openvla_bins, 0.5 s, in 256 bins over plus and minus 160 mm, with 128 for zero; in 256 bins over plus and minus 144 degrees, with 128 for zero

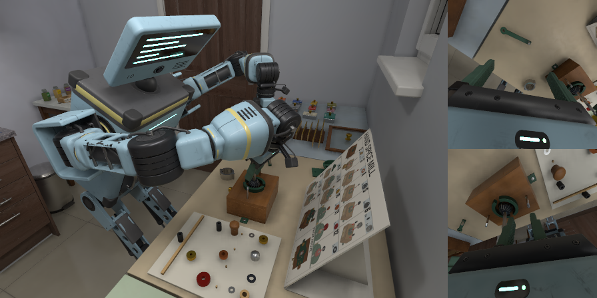R 87 72 743, -26 71 65, -64 38 -67, 31. L 162 -95 998, 2 88 47, 10 47 -88, 110. Base. Camera 577, -3 -88 -48

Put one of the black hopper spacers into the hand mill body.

62 192 105 122 107 99 73 128 128 128 128 128 128 255 128 128 128
